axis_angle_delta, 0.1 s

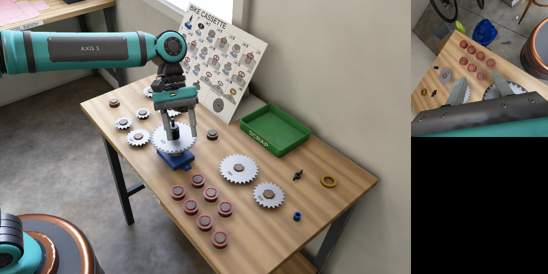R 544 -350 171, -31 -51 -80, -65 73 -21, 56. Base. Camera 97 -847 789, 54 49 -69, 68 -73 0

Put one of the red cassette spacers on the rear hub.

position: 0.1 -2.0 -2.2; rotation: 0.10 -0.52 -0.85 24.7
base: 0.0 0.0 0.0
